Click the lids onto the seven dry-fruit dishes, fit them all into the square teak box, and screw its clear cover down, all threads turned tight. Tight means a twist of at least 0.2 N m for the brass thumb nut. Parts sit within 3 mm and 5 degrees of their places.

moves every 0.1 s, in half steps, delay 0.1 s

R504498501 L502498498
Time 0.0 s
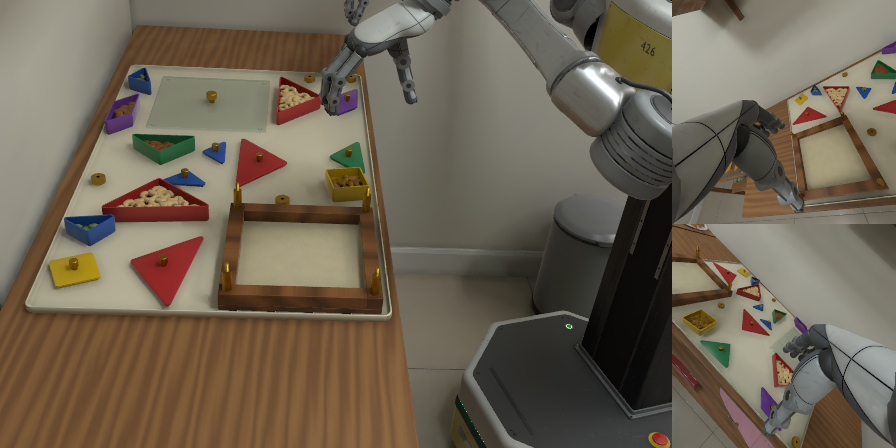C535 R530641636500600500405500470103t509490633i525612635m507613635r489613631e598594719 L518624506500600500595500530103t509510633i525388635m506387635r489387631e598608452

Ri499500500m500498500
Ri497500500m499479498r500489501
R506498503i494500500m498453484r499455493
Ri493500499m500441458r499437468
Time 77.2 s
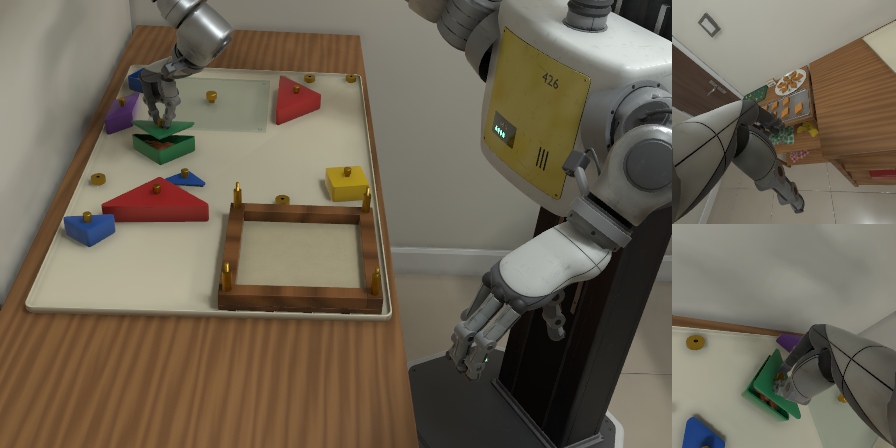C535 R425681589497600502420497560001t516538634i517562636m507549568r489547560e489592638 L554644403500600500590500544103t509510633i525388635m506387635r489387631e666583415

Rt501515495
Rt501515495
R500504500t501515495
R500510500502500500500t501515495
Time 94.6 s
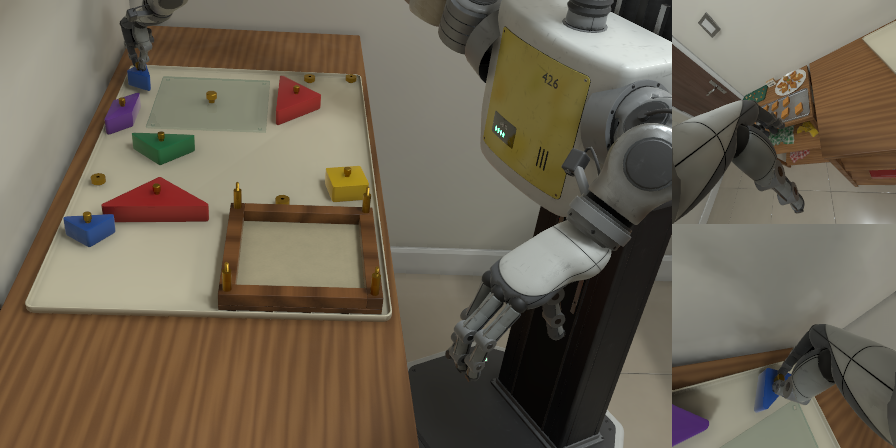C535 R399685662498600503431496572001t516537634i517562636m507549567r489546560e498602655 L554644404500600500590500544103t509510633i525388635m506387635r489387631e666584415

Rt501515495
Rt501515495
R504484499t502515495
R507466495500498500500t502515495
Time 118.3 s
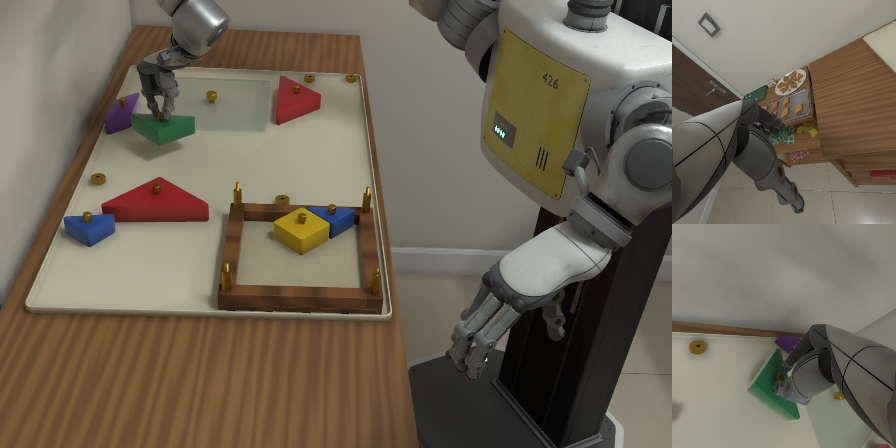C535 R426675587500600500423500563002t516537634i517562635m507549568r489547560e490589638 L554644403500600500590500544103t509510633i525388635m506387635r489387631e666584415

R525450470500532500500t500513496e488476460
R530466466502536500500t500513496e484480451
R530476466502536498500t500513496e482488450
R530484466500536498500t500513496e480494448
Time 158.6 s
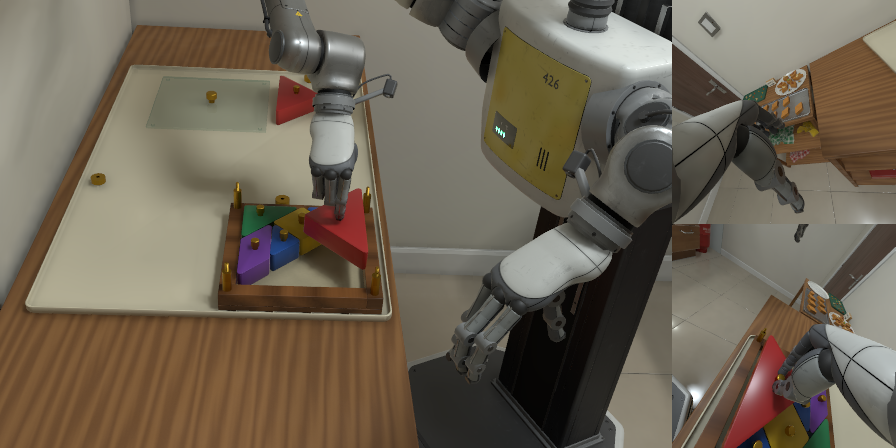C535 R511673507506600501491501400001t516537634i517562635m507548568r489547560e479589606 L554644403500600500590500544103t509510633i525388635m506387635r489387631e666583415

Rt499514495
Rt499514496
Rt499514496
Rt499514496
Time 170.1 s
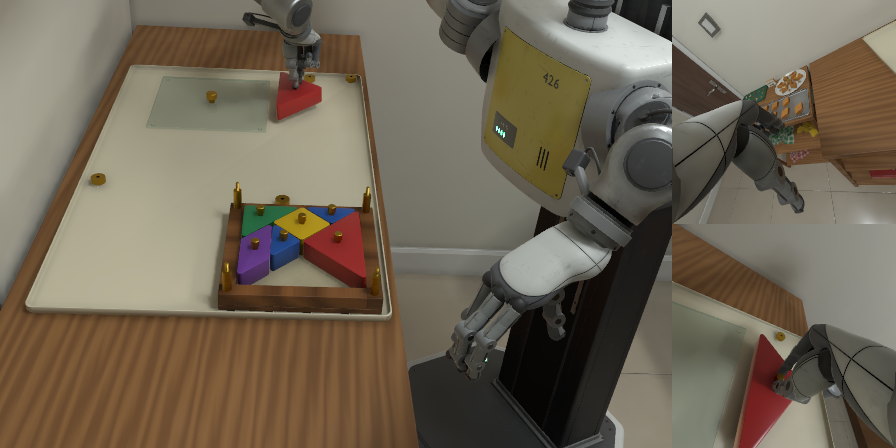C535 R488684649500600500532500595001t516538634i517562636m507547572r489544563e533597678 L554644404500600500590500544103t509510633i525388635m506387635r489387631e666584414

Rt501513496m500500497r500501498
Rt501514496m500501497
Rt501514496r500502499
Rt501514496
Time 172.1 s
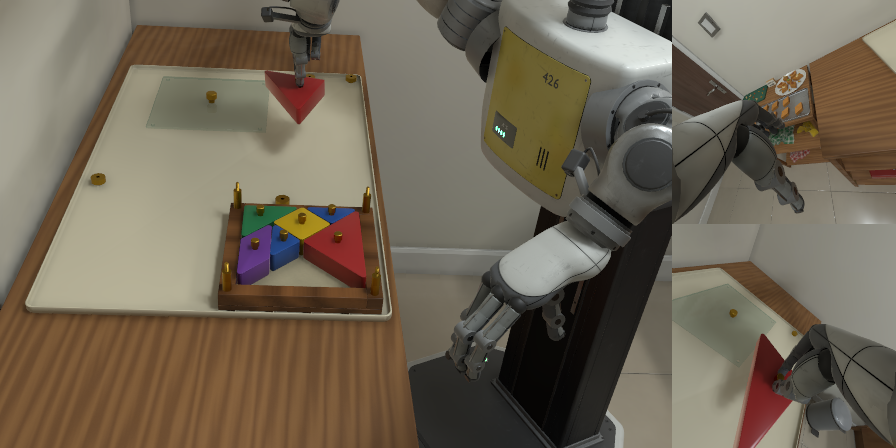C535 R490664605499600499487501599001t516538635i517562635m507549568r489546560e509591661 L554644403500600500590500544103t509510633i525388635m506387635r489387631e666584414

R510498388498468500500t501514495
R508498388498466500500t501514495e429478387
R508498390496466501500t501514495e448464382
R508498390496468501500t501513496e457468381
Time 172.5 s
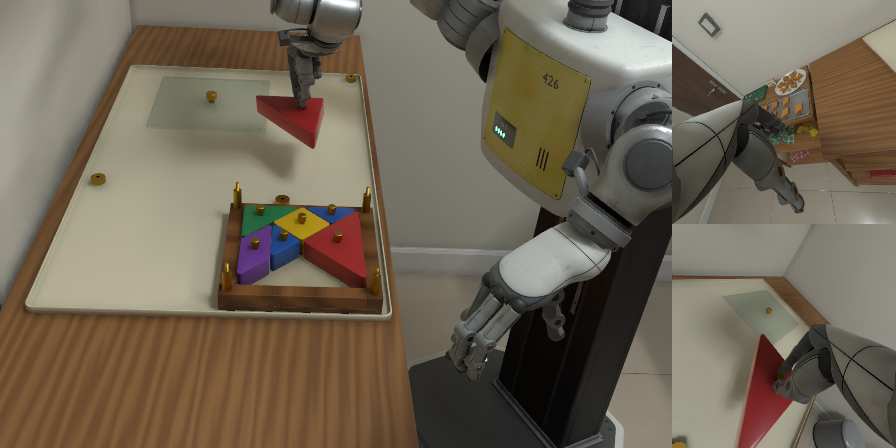C535 R492663580499600498463501593001t516538634i517562635m507549568r489546560e492586638 L554644403500600500590500544103t509510633i525388635m506387635r489387631e666584415

R508498390496468501500t501513496e462482384
R508500390496468501500t501513496e474482384
R508498392498466502500t501514496e489470385
R508498392498466502500t501514496i502487496e496474390
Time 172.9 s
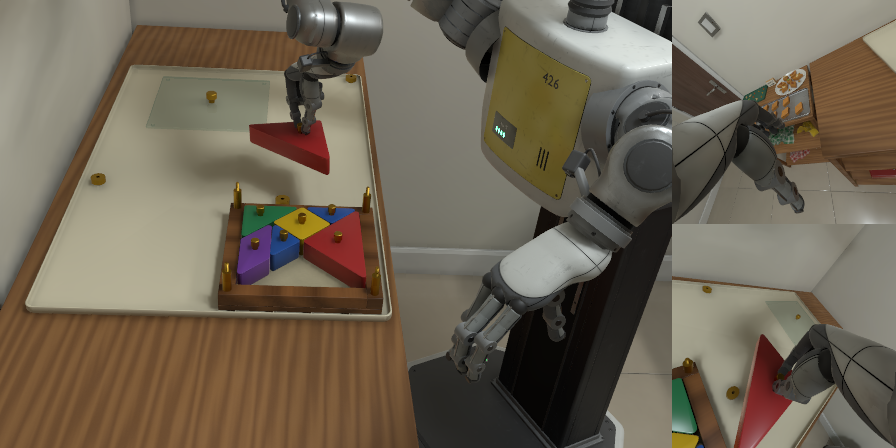C535 R494664556499600497441502581001t516538634i517562635m507549568r489546560e484580612 L554644403500600500590500544103t509510633i525388635m506387635r489387631e666584415

R506498390496468501500t501514496e498488398
R506498390496468501500t501514495e501498407
R505498393496468501500t500513495e504500412
R505500397496468501500t500513495
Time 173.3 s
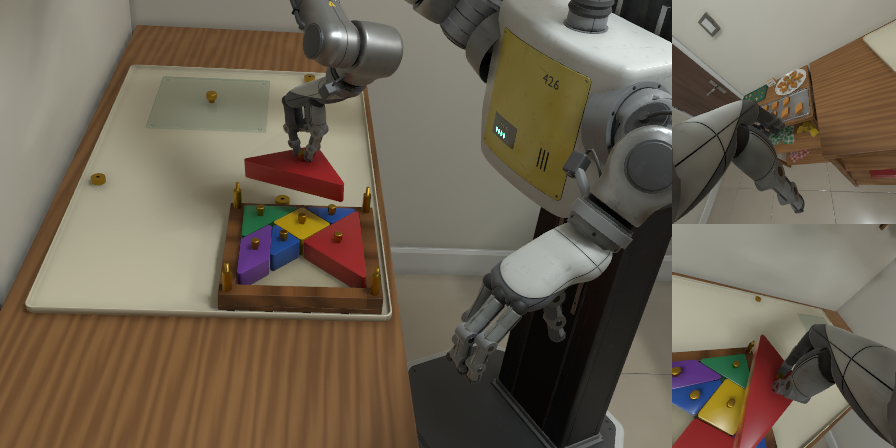C535 R495664532499600496423502564001t517538634i517563636m507548568r489546560e483577589 L554644403500600500590500544103t509510633i525388635m506387635r489387631e666584415

R506502402496470501500t500513496
R505506406497472504500t500513496
R504508412497472504500t500513496
R503512417496474501500t500513496
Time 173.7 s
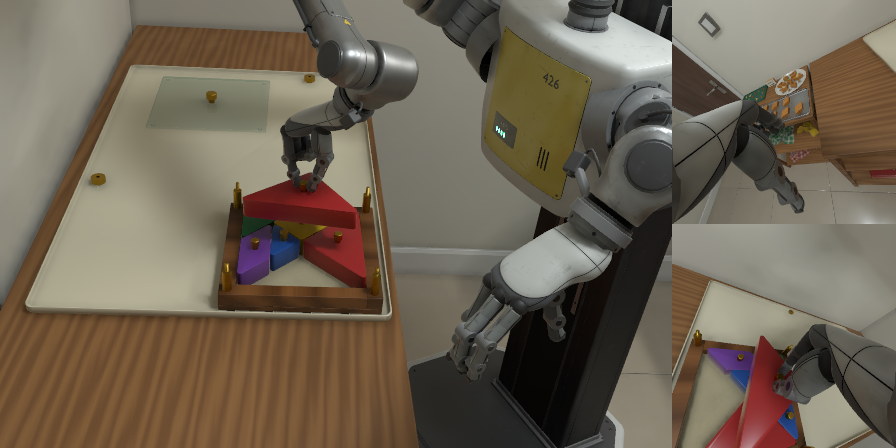C535 R496665510498600496411501546001t516538634i517562636m507548568r489546560e485578571 L554644403500600500590500544103t509510633i525388635m506387635r489387631e666583415

R504518428496478501500t500513496
R502526438496480501500t500513496
R501528458496486501500t500513496
R499528480498492502500t500513496
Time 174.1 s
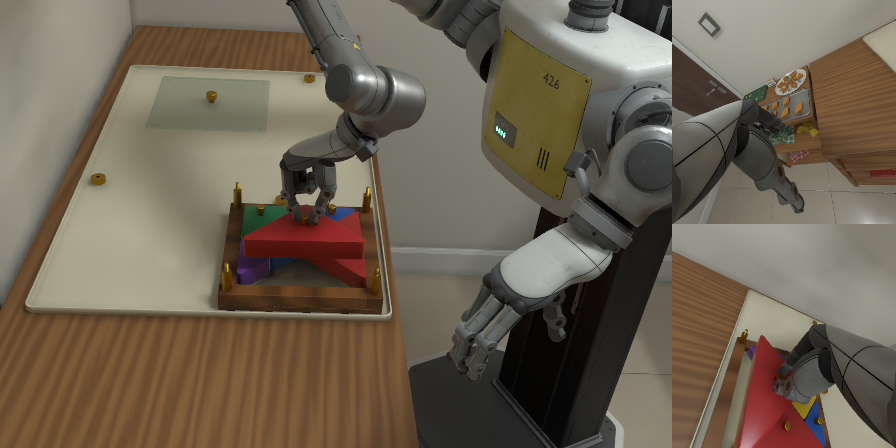C535 R497670495499600494405501531001t516538634i517562636m507548568r489546560e487582559 L554644403500600500590500544103t509510633i525388635m506387635r489387631e666583415

R499518494t500513496
Rt500513496
Rt500513496
Rt500513496
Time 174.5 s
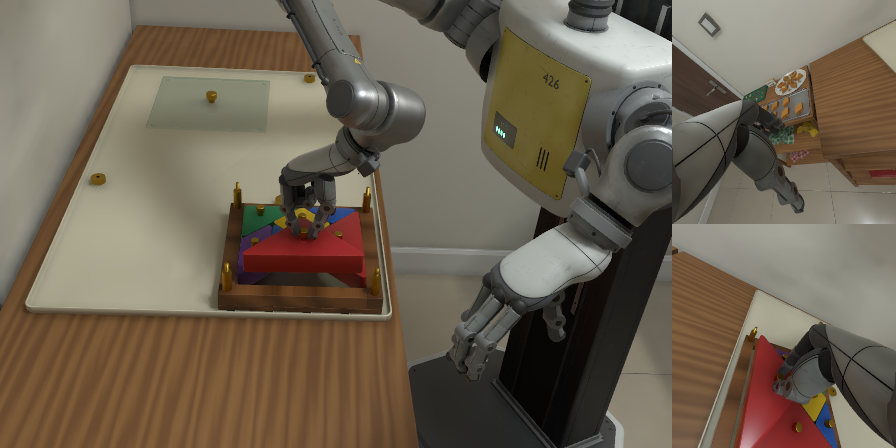C535 R497673493498600494404500529001t516538634i517562636m507548568r489546560e487585556 L554644403500600500590500544103t509510633i525388635m506387635r489387631e666583415

Rt500513496
Rt500513496
R499498504t500513496
R499496506t500513496
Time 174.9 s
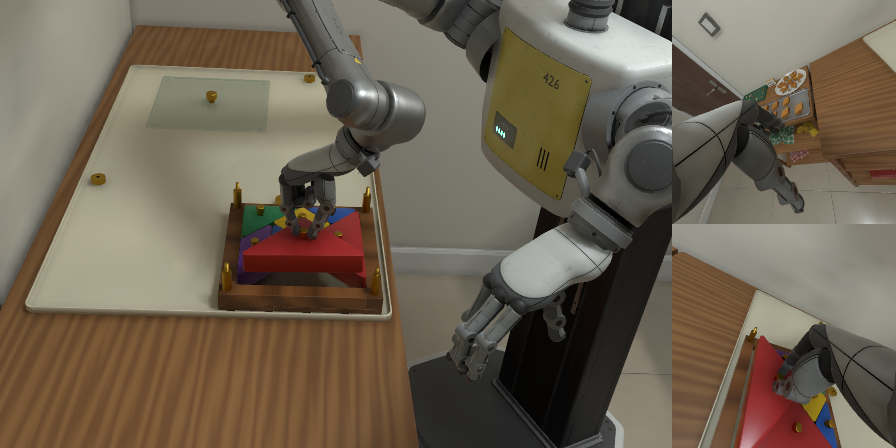C535 R497673493498600494404500529001t516538634i517562636m507548568r489546560e487585556 L554644403500600500590500544103t509510633i525388635m506387635r489387631e666583415

Rt500513496
Rt500513496
R502498502t500513496
Rt500513496
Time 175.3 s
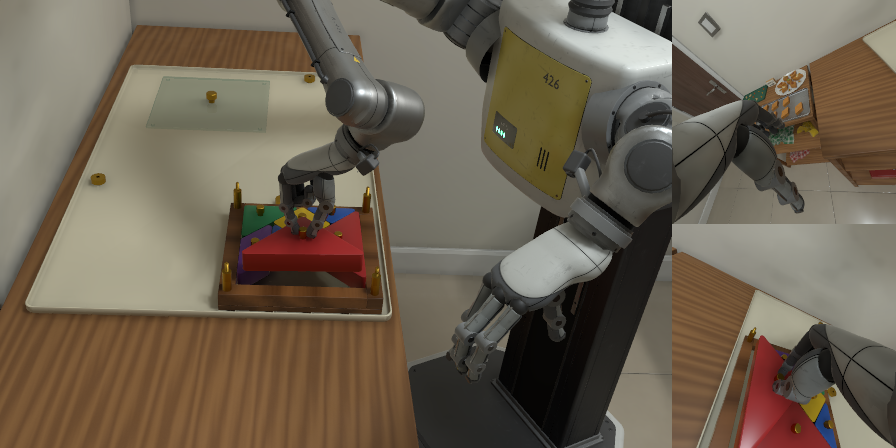C535 R497673493498600494404500529001t516538634i517562636m507548568r489546560e487585557 L554644403500600500590500544103t509510633i525388635m506387635r489387631e666583415

Rt500513496
Rt500513496
R501498504498500502500t500513496
R501502504t500513496
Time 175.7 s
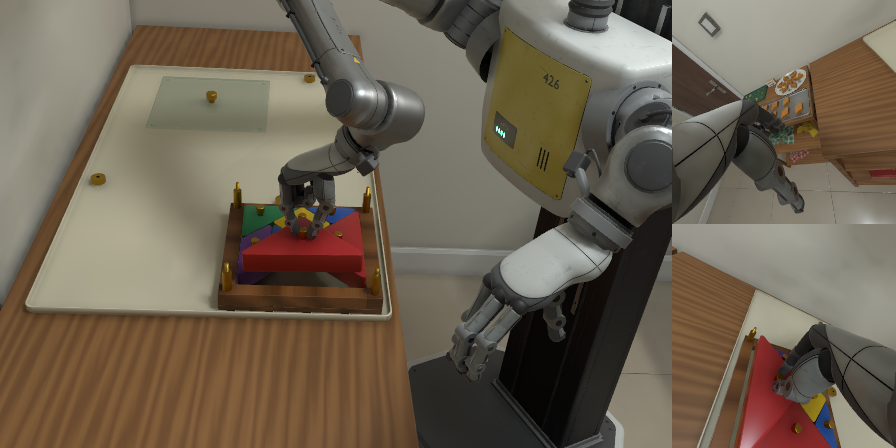C535 R497673493498600493404500529001t516538634i517562636m507548568r489546560e487585557 L554644403500600500590500544103t509510633i525388635m506387635r489387631e666583415

R501508504498500502500t500513496
R501512504498500502500t500513496
R501518504498500502500t500513496
R502522502t500513496
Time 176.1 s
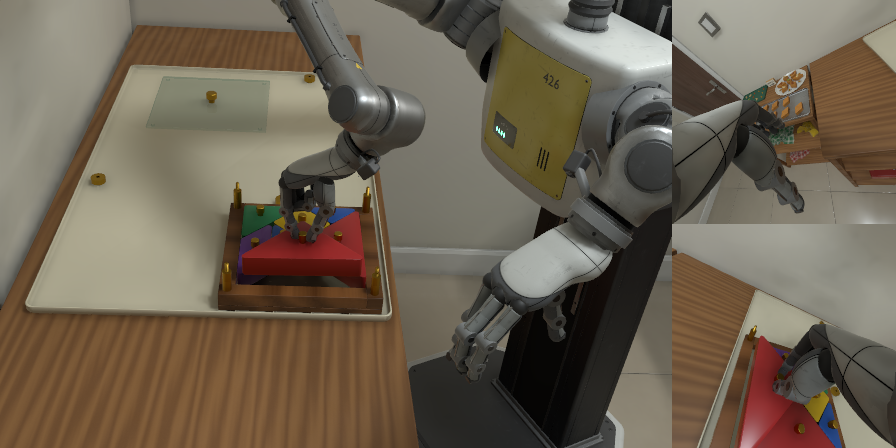C535 R497676493497600492404499529001t516538634i517562636m507548568r489546560e486586556 L554644403500600500590500544103t509510633i525388635m506387635r489387631e666583415

R502524502t500513496e500512490
R500522502t500513496
R501514504t500513496
R501504504t500513496
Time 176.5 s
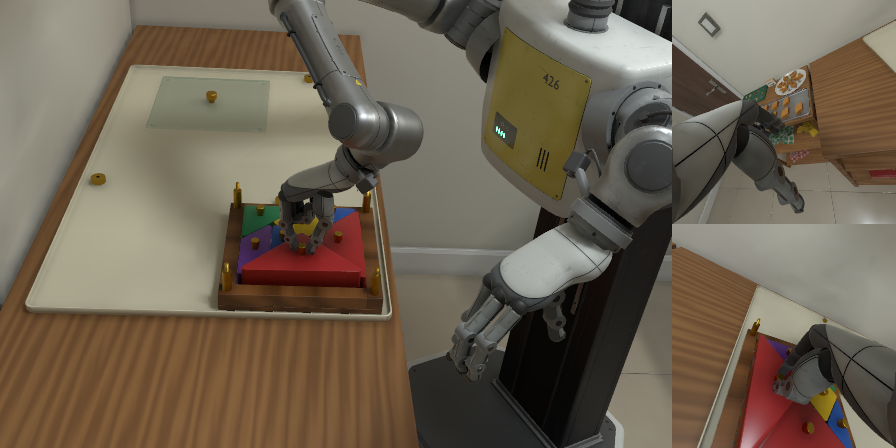C535 R497682493497600492404499529001t516538634i517562636m507548568r489546560e486589554 L554644403500600500590500544103t509510633i525388635m506387635r489387631e666584415

Rt500513496
Rt500513496
Rt500513496
R502500502t500513496
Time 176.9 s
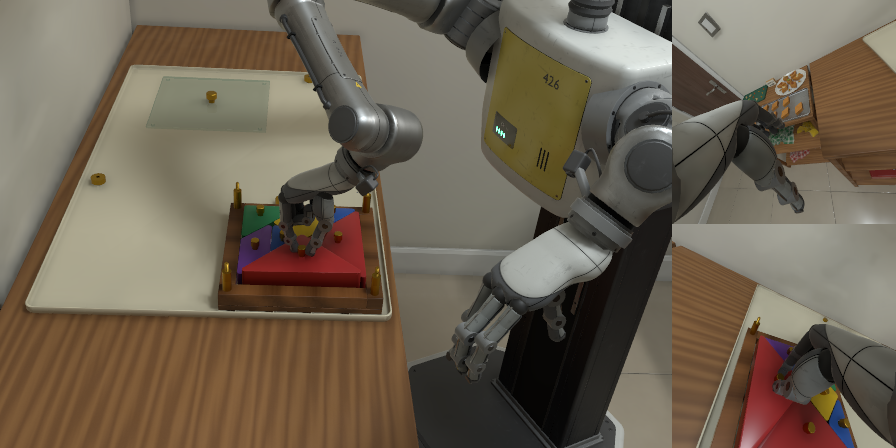C535 R497682493497600492404499529001t516538634i517562636m507548568r489546560e486589554 L554644403500600500590500544103t509510633i525388635m506387635r489387631e666583415

R502508502498500502500t500513496
R502512502t500513496
R502512502498500502500t500513496
R502510502498500502500t500507498i501493498
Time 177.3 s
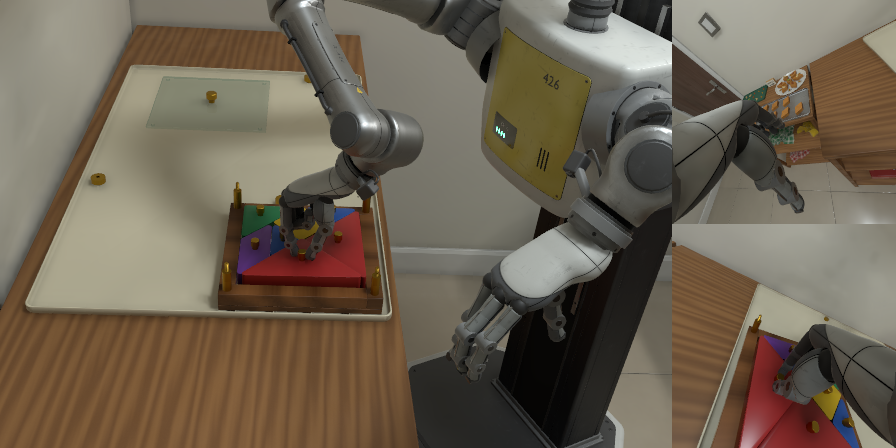C535 R497684493496599491404499529001t516538634i517562636m507548568r489546560e486590553 L554644403500600500590500544103t509510633i525388635m506387635r489387631e666583415

Rt500501500i500499500
R501496504t500499500i500501500
hold
R500494502t500499500i500501500
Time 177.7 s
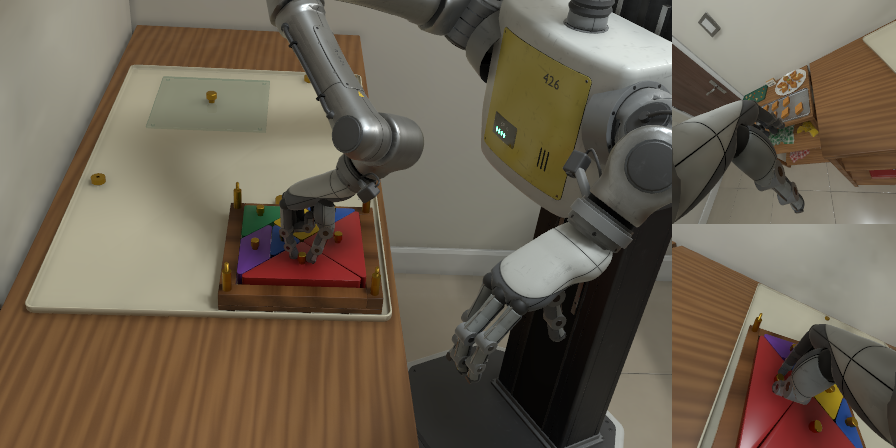C535 R497685493495599490404499529004t516536635i517564636m507548568r489546560e486591553 L554644403500600500590500544103t509510633i525388635m506387635r489387631e666583415

R500494502
R502494502t499495499i499505499m500500501
Rt499492499i499508499m500500502r500498505
Rt498491500i499510500m500499507r500499506
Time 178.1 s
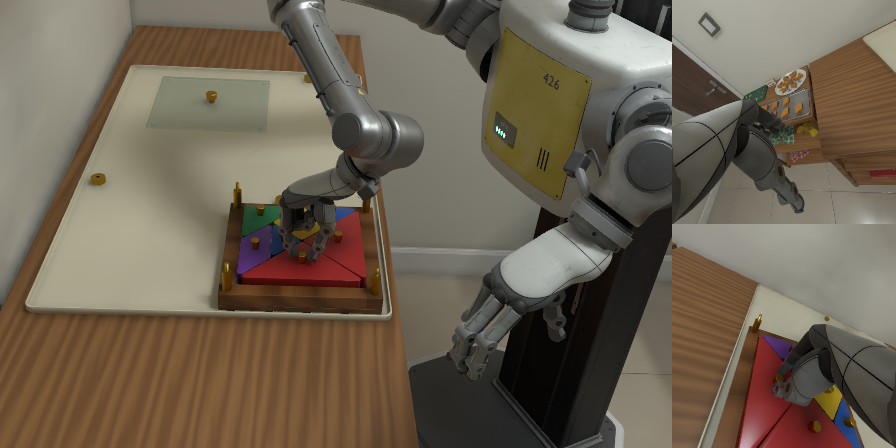C535 R497684493495599490404499529007t516534634i517566636m507548568r489546560e486591553 L554644403500600500590500544103t509510633i525388635m506387635r489387631e666584415

Rt499495500i500506500m500499505r500499506
Rm500499508r500499506
R500490502m500500506
R500474502m500500506r500499504
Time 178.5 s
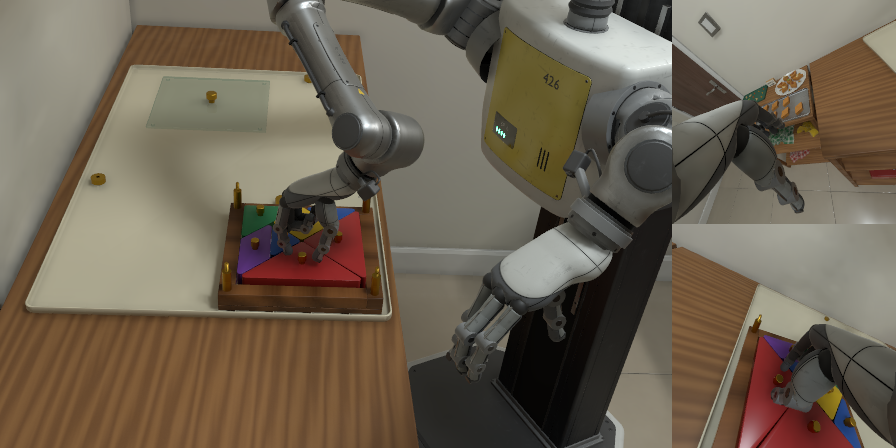C535 R497684493496599490404499529017t515527634i516574635m507547576r489544569e486591553 L554644403500600500590500544103t509510633i525388635m506387635r489387631e666584415

R501456504m500500502
R502440502m500500501
R502440502
R500454502
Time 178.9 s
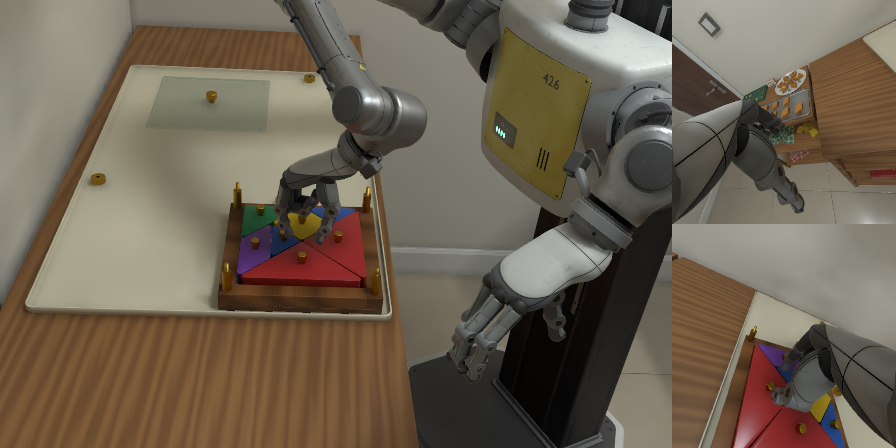C535 R497674493495599490404498529017t515527634i517574635m507547580r489544571e487585556 L554644403500600500590500544103t509510633i525388635m506387635r489387631e666583415

R502474502
hold
hold
hold
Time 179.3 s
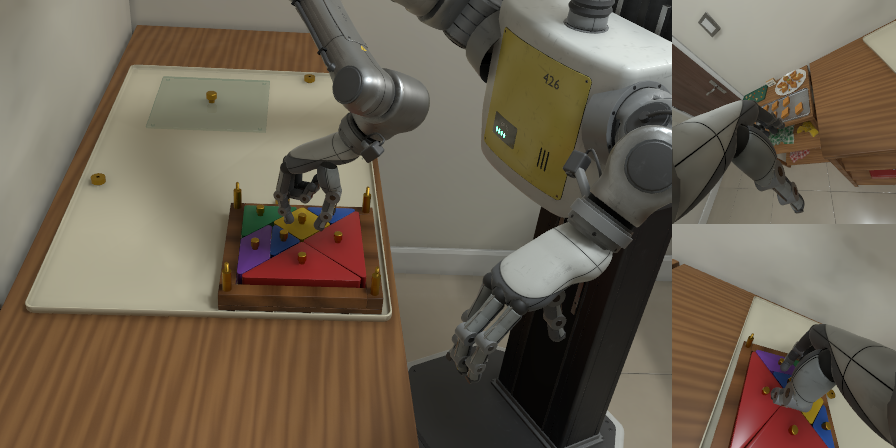C535 R497669493496599490404499529017t515527634i517574635m507547580r489544571e488582558 L554644403500600500590500544103t509510633i525388635m506387635r489387631e666584415

Rt500499500i500502500m499500501
Rt498491502i501511502m499501513
Rt496478502i501524502m498514536
Rt495469500i505531500m498546551
Rt496472497i508525498m498560541
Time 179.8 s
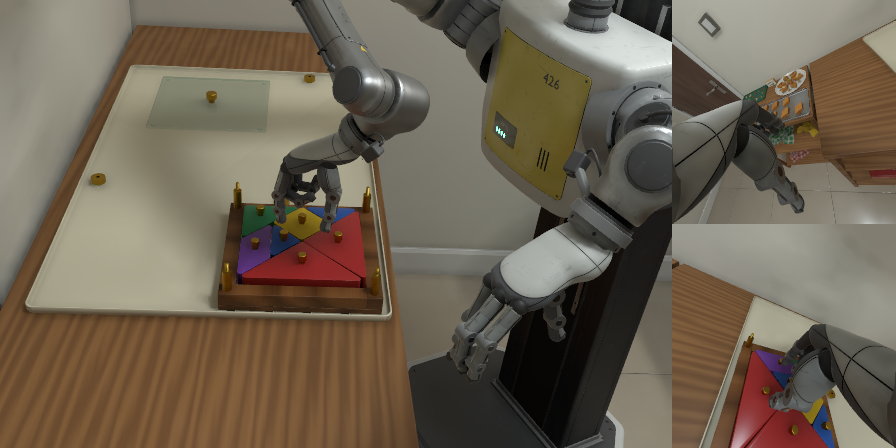C535 R497669493496599490404499529043t512513636i517592638m506552605r489544571e488582558 L554644403500600500590500544103t509510633i525388635m506387635r489387631e666584415

Ri507515497m502545520
Rm502527502
Rm502511499
Ri501503499
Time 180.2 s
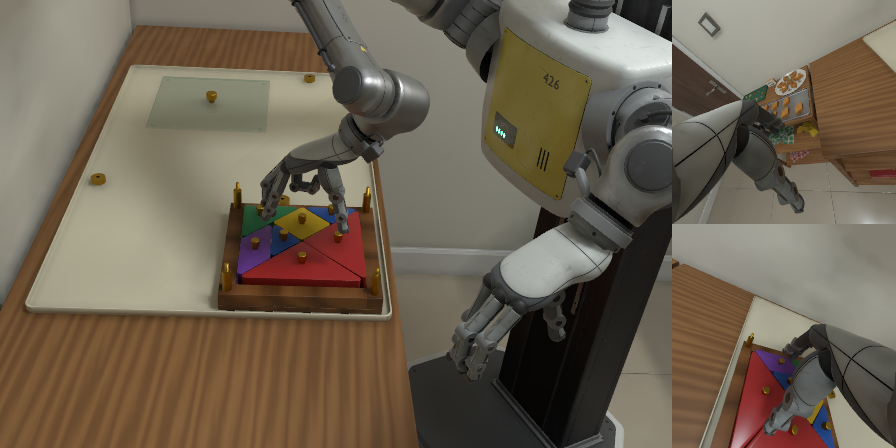C535 R497669493496599490404499529102t509491633i525609636m506609636r489544571e488582558 L554644403500600500590500544103t509510633i525388635m506387635r489387631e666584415

R498498512t501506501i501501500m500494500
R491498529t501510501i501497499m500489500
R481498552t502512501i500493500m500488500
R474498575502500500500t502511500i500491499m500490500
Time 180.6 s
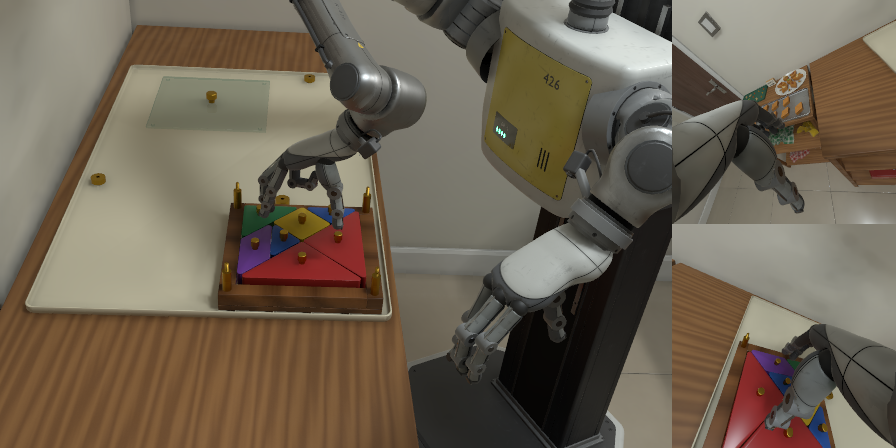C535 R495669497495599490404499529091t510498634i526606636m506604635r489544571e487581561 L554644403500600500590500544103t509510633i525388635m506387635r489387631e666584415

R469498592t502510500i500491500m500490500
R465498602502500498500t502510500i500491500m500489500e486490597
R465498604t502511500i500490500m500489500
R465498604502502498500t502510500i500490500m500489500
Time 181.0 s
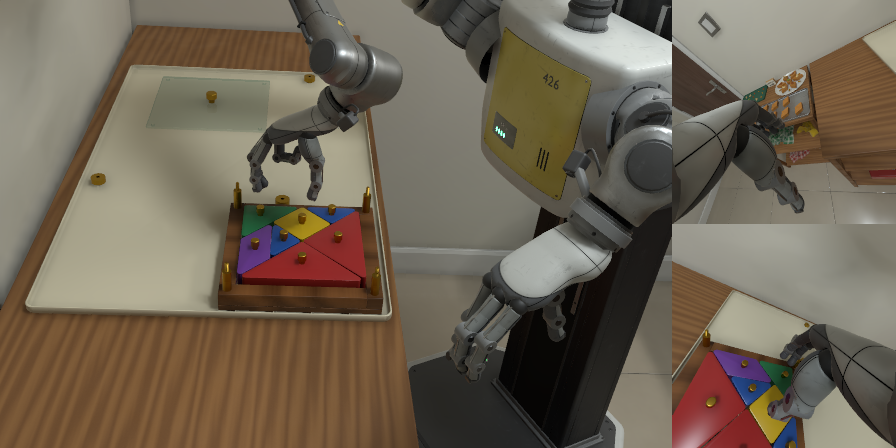C535 R488669517496600491404499528066t512510634i525595636m506591635r489544571e483579579 L554644403500600500590500544103t509510633i525388635m506387635r489387631e666584415

R464500606504502499500t502510500i500490500m500490500
R462500605t501507500i500490500m500495500
R462498605t500502500i500495500m500496500e519500617
R464498606502502500500t500502500i500495500
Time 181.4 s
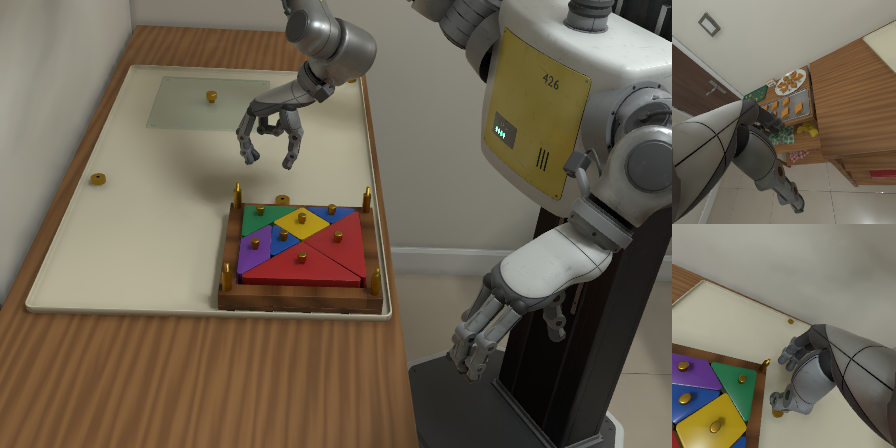C535 R480669540497600492404499529043t514521634i525582636m506580635r489544571e483579605 L554644403500600500590500544103t509510633i525388635m506387635r489387631e666584415

R465498604504502499500t500502499i500498499m500497499r500500499
R465498604t500499500i500498500m501500500r500499500
R463498603t500501500i500498500m500499500r500499500
R462500605502502500500t500505500i500497500m500498500r500500499
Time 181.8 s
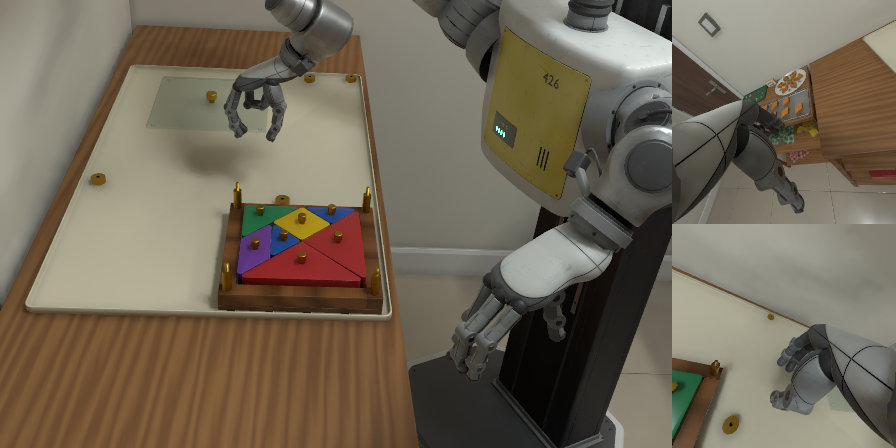C535 R472669562498600494404500530040t514522634i525579635m507578635r489543571e491581633 L554644403500600500590500544103t509510633i525388635m506387635r489387631e666583415

R464500606t500501500i500499500m499500500r500501500
R465498604504500501500i500501500m500501500
R465498604504500499500r500500501
R465498604
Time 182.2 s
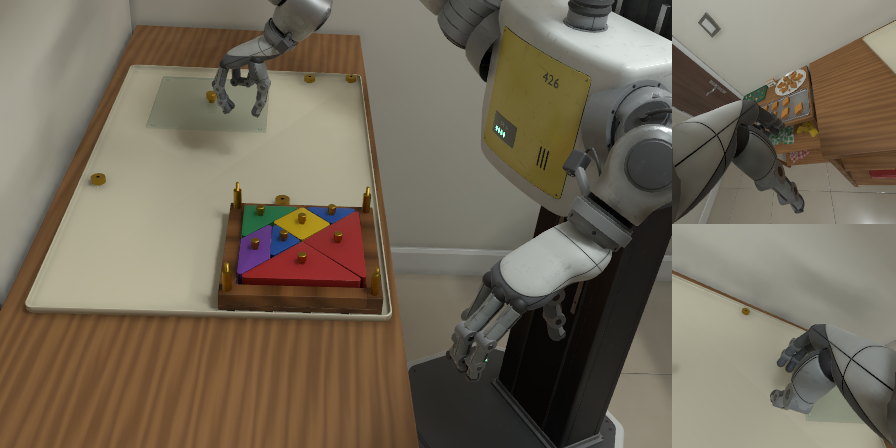C535 R463669585498600496405500530038t514523634i525578635m506578635r489544571e506588657 L554644403500600500590500544103t509510633i525388635m506387635r489387631e666583415

R465498602502502500500
R465498602
R463500601502502500500
R465502600
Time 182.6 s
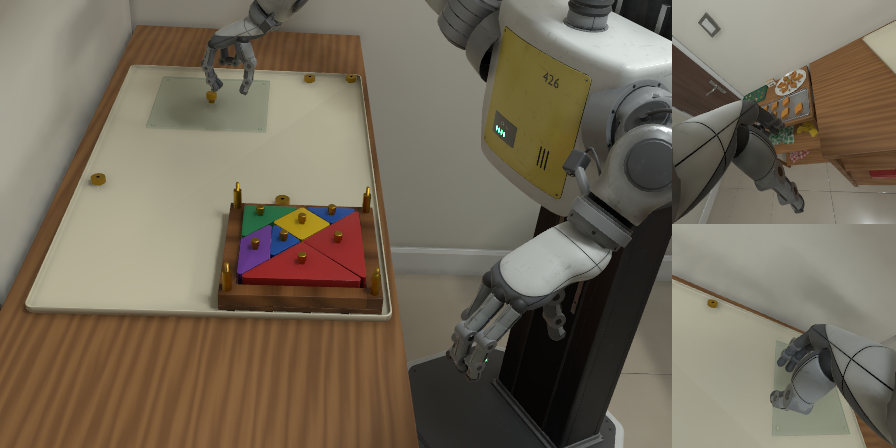C535 R455669608499600497405500531039t514523634i525578636m507578635r489543572e523594672 L554644403500600500590500544103t509510633i525388635m506387635r489387631e666584415

R468504594502500500500e548522528
R469508590502500500500e539524523
R470514584502502500500
R473520581
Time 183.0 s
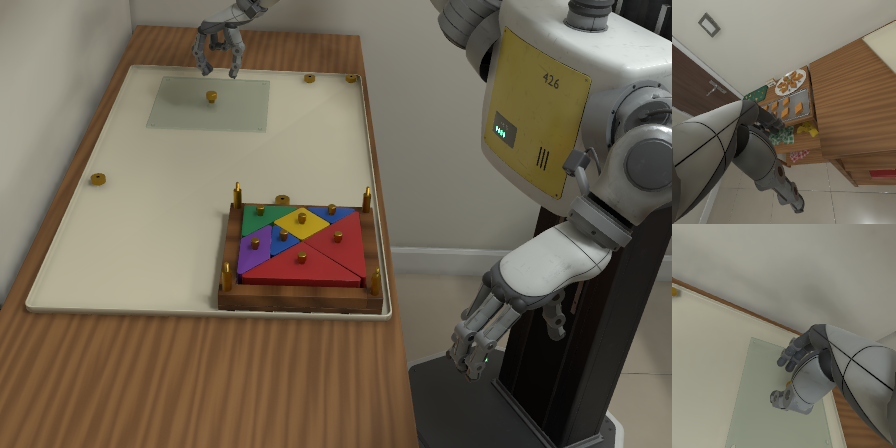C535 R448671629500600498405501531039t514523634i525578636m507578635r489543572e534599679 L554644403500600500590500544103t509510633i525388635m506387635r489387631e666584414

R476526573502500500500
R479534564502500500500
R484542550
R488548535502500502500
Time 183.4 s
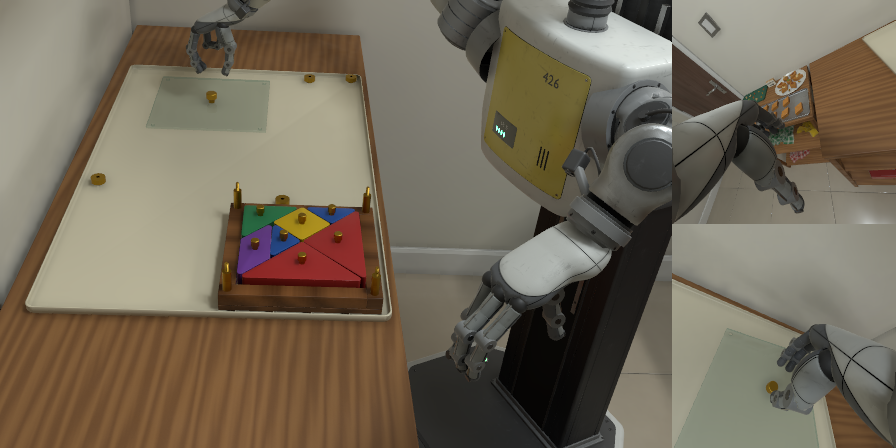C535 R442678644501600499405501531039t514523634i525578636m507578635r489543572e537600680 L554644404500600500590500544103t509510633i525388635m506387635r489387631e666584414

R494548521
R498538510
R502524502
hold
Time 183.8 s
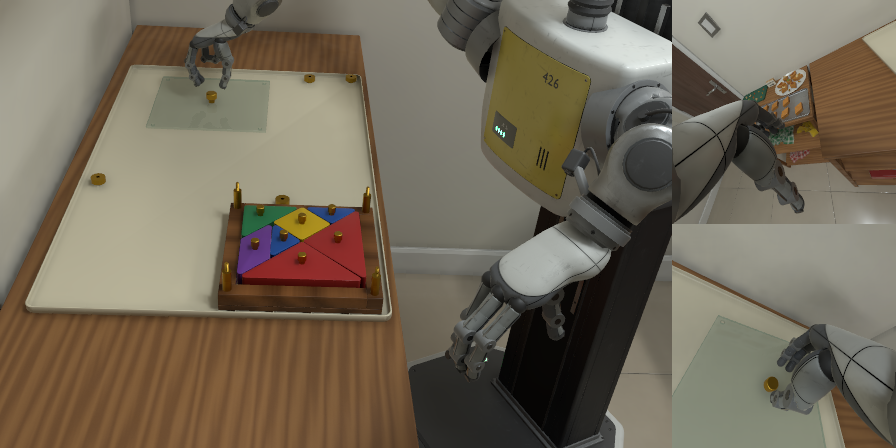C535 R441688648500600500405500531039t514523634i525578636m507578635r489543572e534599679 L554644404500600500590500544103t509510633i525388635m506387635r489387631e666584414

hold
R502496500
hold
R502502500
R502512498
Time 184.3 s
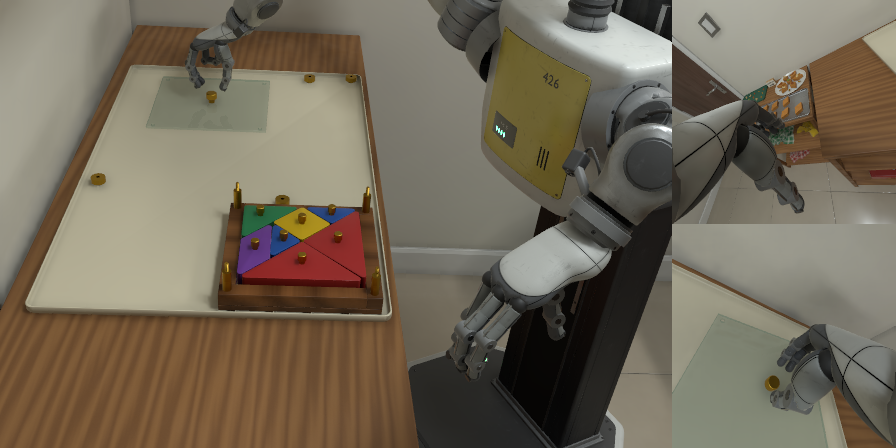C535 R441689648500600500405500531039t514523634i525578636m507578635r489543572e533599679 L554644404500600500590500544103t509510633i525388635m506387635r489387631e666584414

R502518498
R502520498
R504518499t500503500i500496500m500497500
R504516499t501505500i500495500m500495500
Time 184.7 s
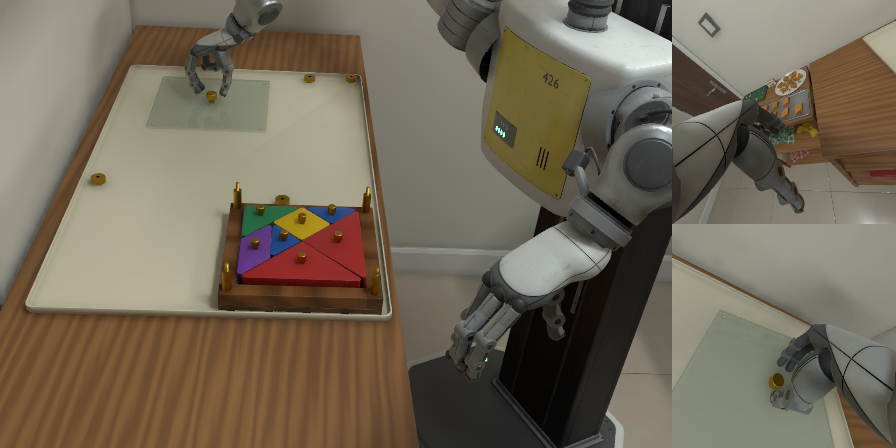C535 R441692648500600500405500531039t514523634i525578636m507578635r489543572e531599678 L554644403500600500590500544103t509510633i525388635m506387635r489387631e666584414

R502510498i500495500
Rt501504500i500495500m500495500
Rt500503500i500495500m500495500
Rt500503500i500495500
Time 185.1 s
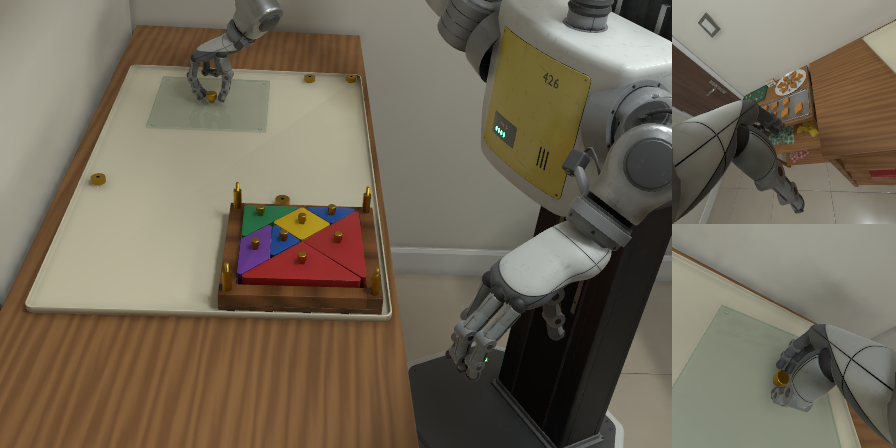C535 R441695648500600500405500531029t515528634i525573636m507573635r489543572e530599677 L554644404500600500590500544103t509510633i525388635m506387635r489387631e666584414

Rt500503500i500494500m500495500
Rt501503500i500494500m500495500
Rt501503500i500494500m500495500
Rt500499500i500499499m500495500
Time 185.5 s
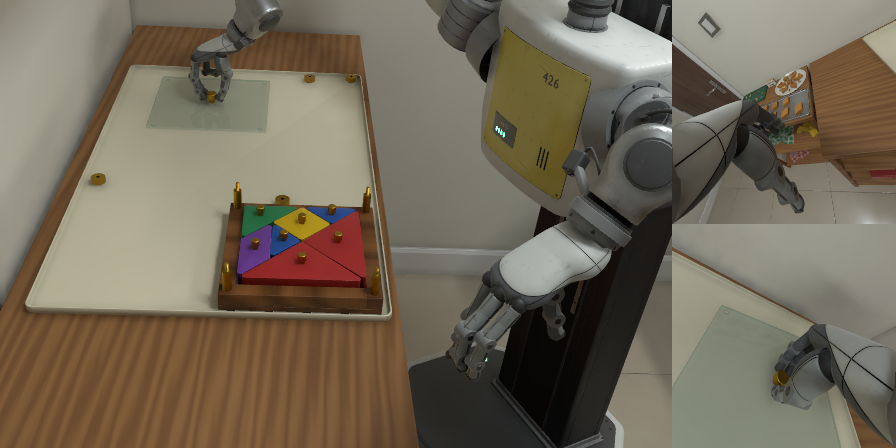C535 R441695648500600500405500531020t515531634i526566636m507567635r489543572e530599677 L554644404500600500590500544103t509510633i525388635m506387635r489387631e666584414

R502496498i500500499m500495500
R502492498t501511497i499493498m500496498r500500499
R502486500t502524493i498487496m500492495r500500497
R502480500t502521494i498489497m500494496
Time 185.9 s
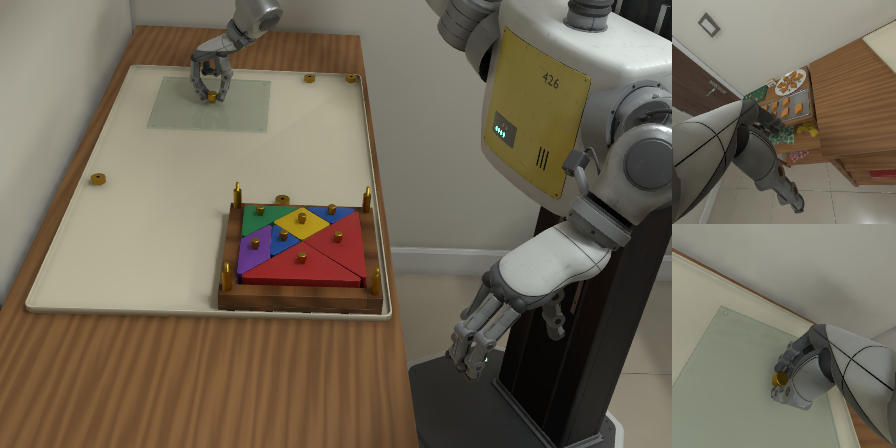C535 R441695648500600500405500531018t515530634i526565635m507564636r489543571e530599677 L554644404500600500590500544103t509510633i525388635m506387635r489387631e666584414

R502478498t502520493i498489496m500493496r500500497
Rt502522492i497487495m499492496r500500497
R502490500t502525491i497485494m499490495r500500497
R502492500t503527490i497483494m499489495r500500497
